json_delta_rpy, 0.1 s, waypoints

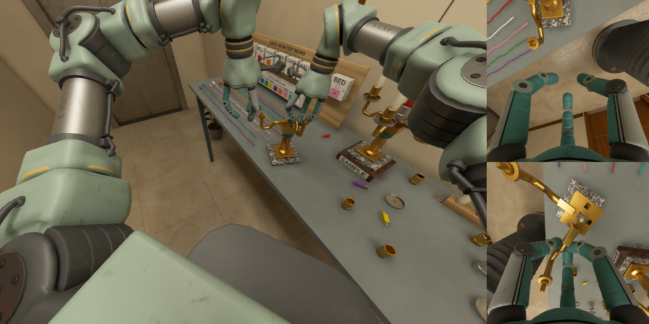R 585 74 205, -5 11 -99, 51 -85 -12, 5, tips 0 -19 146, 4 4 145, -7 4 145. L 483 218 249, 9 -5 -99, -52 -85 -1, 34, tips 0 25 147, 22 -13 147, -22 -13 147. Base. Camera 99 37 498, 61 30 -73, 44 -90 0

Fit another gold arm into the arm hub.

{"right": {"position": {"x": -0.6, "y": -0.8, "z": -5.5}, "rotation": {"roll": -0.4, "pitch": 0.5, "yaw": -1.8}, "grip": 0.08, "thumb": {"thumb_x": 0.0, "thumb_y": 20.4, "thumb_z": -10.8}, "index": {"index_x": -22.8, "index_y": -14.2, "index_z": -18.9}, "middle": {"middle_x": 21.8, "middle_y": -13.0, "middle_z": -16.9}}, "left": {"position": {"x": -0.1, "y": 0.5, "z": -0.1}, "rotation": {"roll": -0.1, "pitch": 0.1, "yaw": -0.2}, "thumb": {"thumb_x": 0.0, "thumb_y": 0.6, "thumb_z": -0.1}, "index": {"index_x": 0.1, "index_y": -0.2, "index_z": -0.3}, "middle": {"middle_x": 0.2, "middle_y": 0.1, "middle_z": -0.2}}, "base": {"forward": -0.1, "left": 0.3, "turn_left": 0.0}}
